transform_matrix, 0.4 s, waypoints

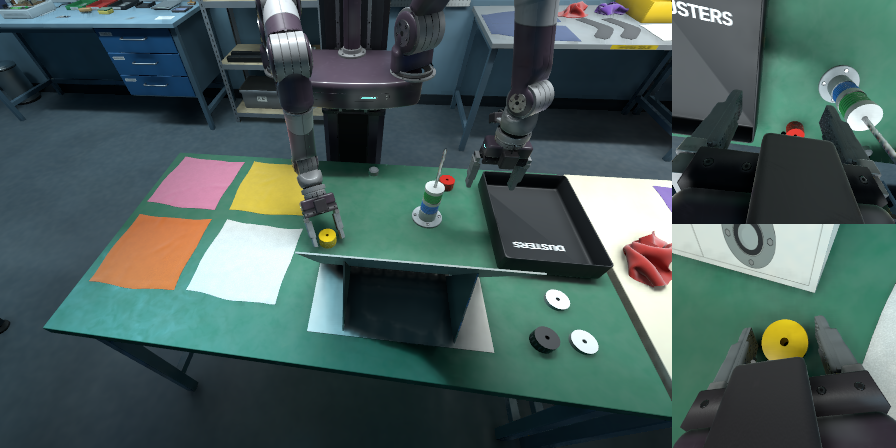R 464 -10 824, 62 35 -70, 49 -87 0, 70. L 347 403 969, 0 0 -100, 0 -100 0, 94. Base. Camera 981 114 1503, -64 -12 -76, -14 99 -4
right matrix: 0.610 0.490 0.622 0.464 0.342 -0.872 0.351 -0.010 0.715 -0.002 -0.699 0.824; gripper: 0.070
left matrix: 1.000 0.000 -0.002 0.347 0.000 -1.000 -0.002 0.403 -0.002 0.002 -1.000 0.969; gripper: 0.094
base: 0.000 0.000 0.000

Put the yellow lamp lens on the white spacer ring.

right matrix: 0.611 0.490 0.621 0.464 0.343 -0.872 0.350 -0.010 0.713 -0.001 -0.701 0.824; gripper: 0.039
left matrix: 1.000 0.000 -0.001 0.347 0.000 -1.000 -0.002 0.403 -0.001 0.002 -1.000 0.969
